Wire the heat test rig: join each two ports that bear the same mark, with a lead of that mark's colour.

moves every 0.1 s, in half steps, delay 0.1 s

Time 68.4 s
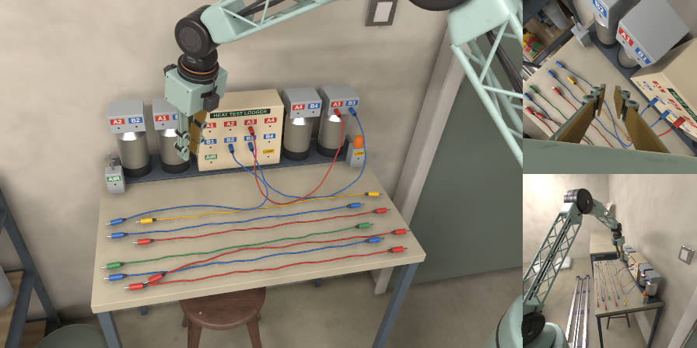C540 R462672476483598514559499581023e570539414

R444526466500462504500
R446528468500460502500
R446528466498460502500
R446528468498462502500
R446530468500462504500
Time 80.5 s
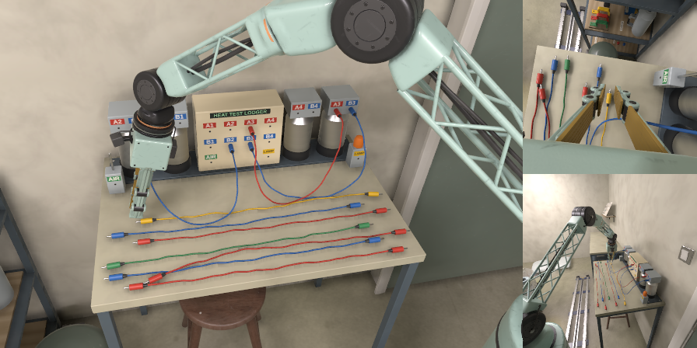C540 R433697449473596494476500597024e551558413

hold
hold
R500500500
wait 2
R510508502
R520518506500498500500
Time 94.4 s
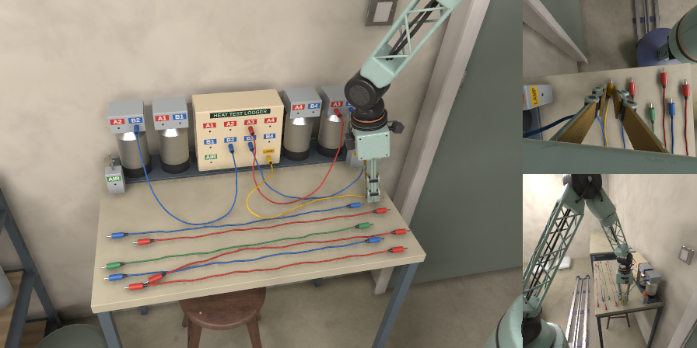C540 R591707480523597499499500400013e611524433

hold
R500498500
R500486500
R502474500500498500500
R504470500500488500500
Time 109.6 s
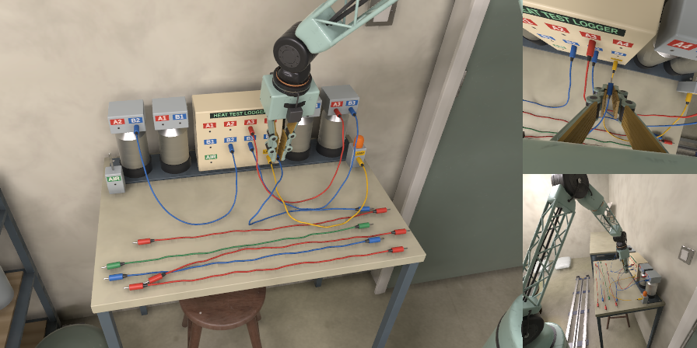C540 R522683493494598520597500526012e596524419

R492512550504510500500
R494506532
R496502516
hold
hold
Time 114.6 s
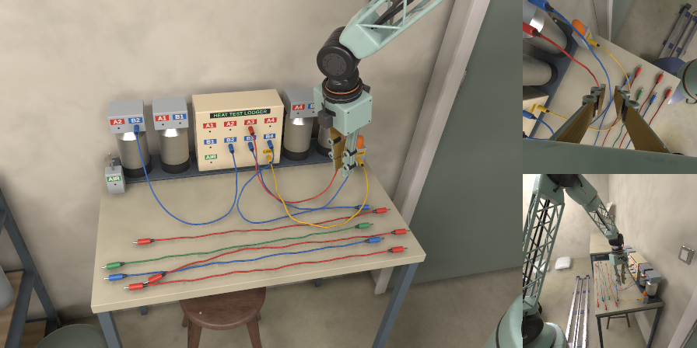C540 R567681475519598512550501413023e612513411

R552534480498538498500
R552538482498536498500
R552540484498536498500
R550540488498534498500
R546536492500528500500
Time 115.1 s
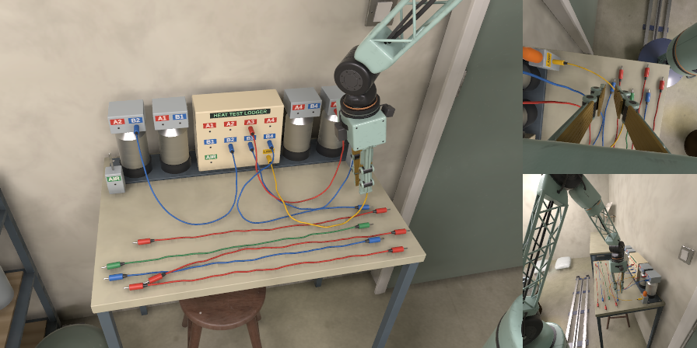C540 R581691471522597504517500401023e613515416

R536528494500520500500
R526520494
R514514498500502498500
R508506498
hold
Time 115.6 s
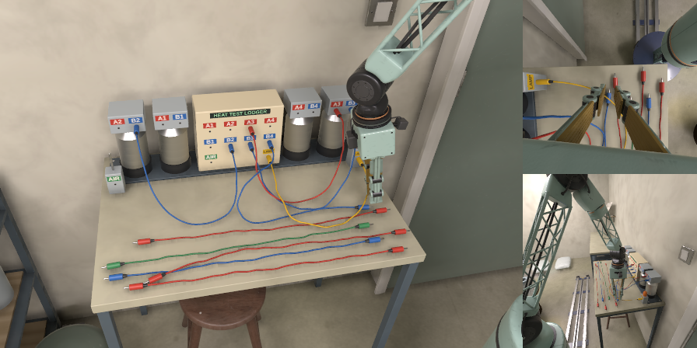C540 R589697469522597501505500400023e614516420

hold
hold
hold
R486502500
R468506500
R454510498
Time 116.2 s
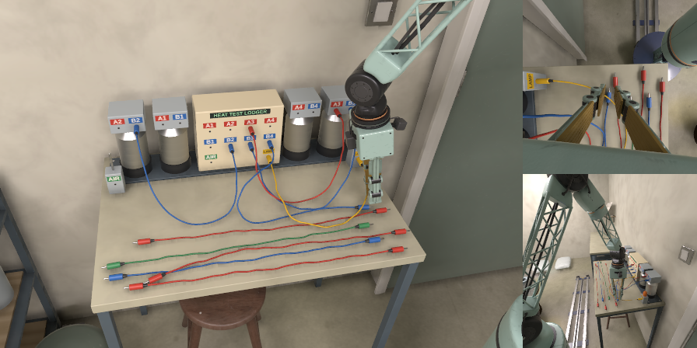C540 R587698469523597501505500400023e613517421

R450510496
R448510496
R448512498
R452520498
R460524498
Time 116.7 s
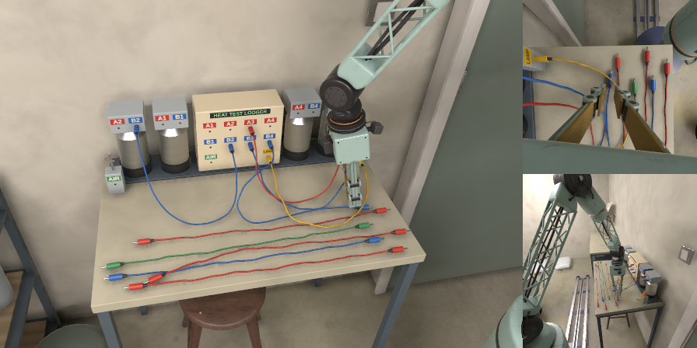C540 R572701468524597501505500400023e602522422

R486528500
R516526502
R538516502
R548506502
R544500502
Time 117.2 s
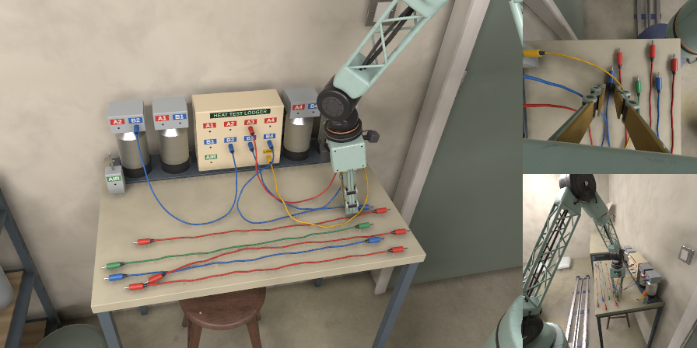C540 R575707468523597501505500400023e600525425

R534500500
R520500500
R510500500
hold
hold
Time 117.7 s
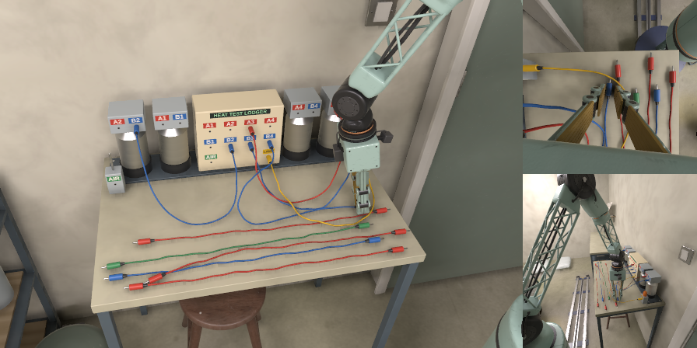C540 R581707469522597501505500400023e605522425

hold
R500500500500500500476
hold
hold
hold
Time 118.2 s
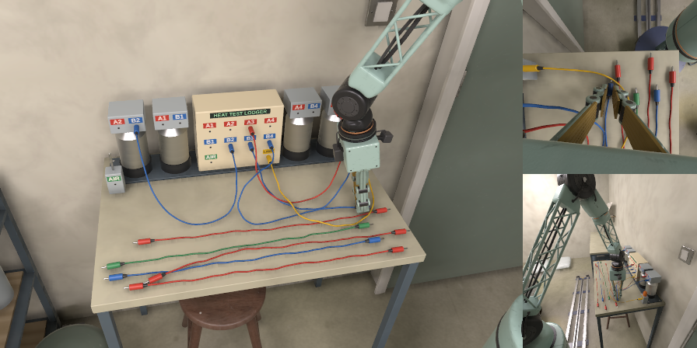C540 R581707469522597501505500400013e605523425

hold
hold
R486494500
R474488500500498500500
R464482498500488500500
R462480498500478500500
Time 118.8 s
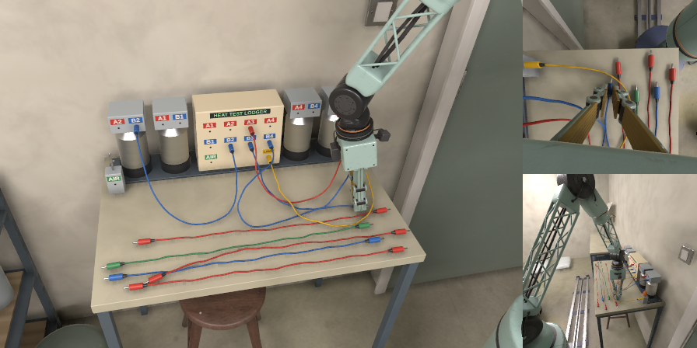C540 R578705469523597502507500400012e603522423

R460470494500470500500
R462462490500466500500
R468454492500464502500
R474452496500462502500
R478454502498462500500
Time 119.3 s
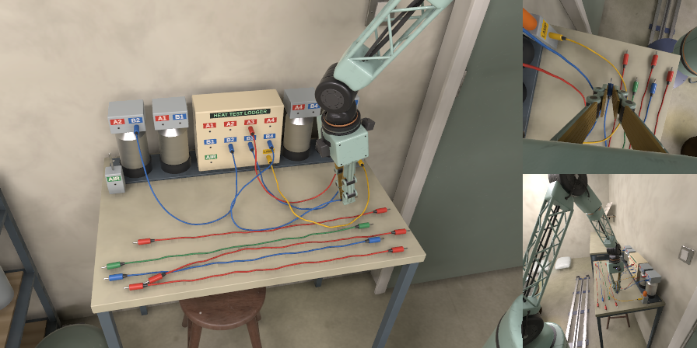C540 R568697467522597508533501406012e604519416

R478454508498464500500
R480456516500464500500
R484458520500462500500
R484460522500462500500
R484462526500464500500
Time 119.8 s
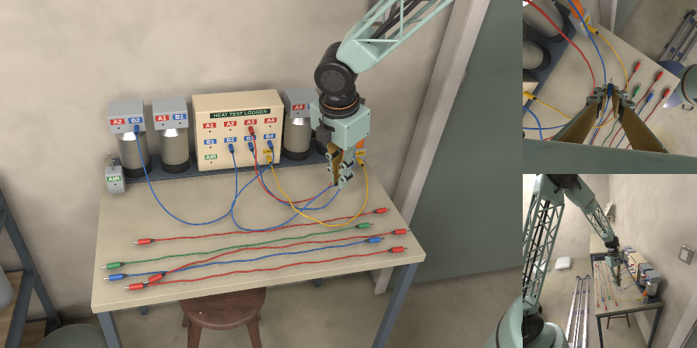C540 R563683470517597515567500426012e611513408

R484464530502464500500
R486468532502464500500
R486468534502462500500
R488468536500462500500
R488470538500464502500
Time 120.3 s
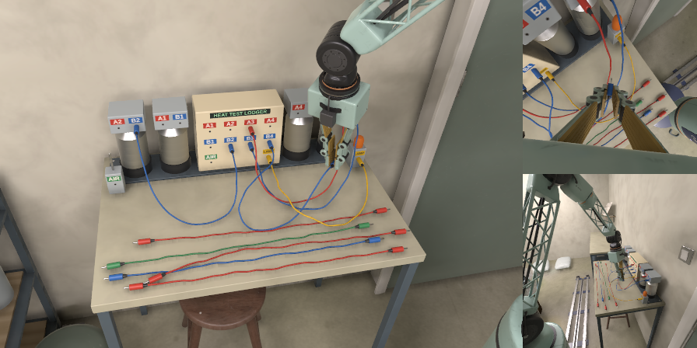C540 R558674478511597519588499453012e616511406

R488474542502464502500
R488474542502462502500
R488476544502462500500
R488476546502464500500
R488478548502464500500
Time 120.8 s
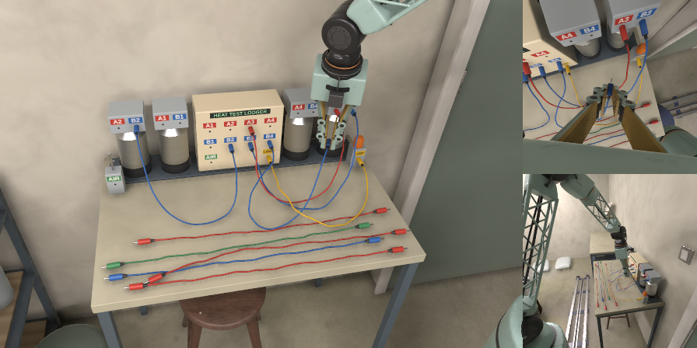C540 R555667489504598521599500483012e619510408

R490480552502464502500
R490484552502466502500
R488490548502470502500
R490494542502476500500
R492496534502486500500
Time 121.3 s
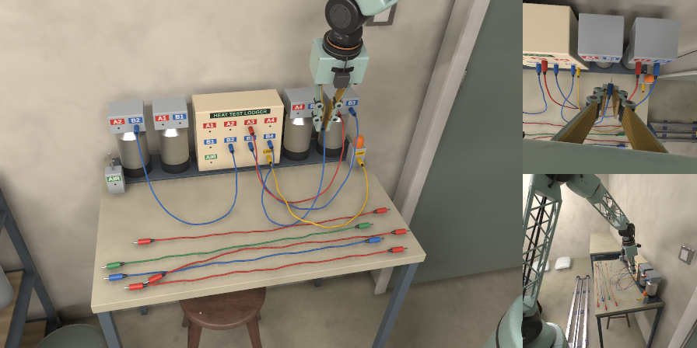C540 R552662502497598521599500515012e620511413

R496500524
R498500514
hold
R500498500502500500500
hold
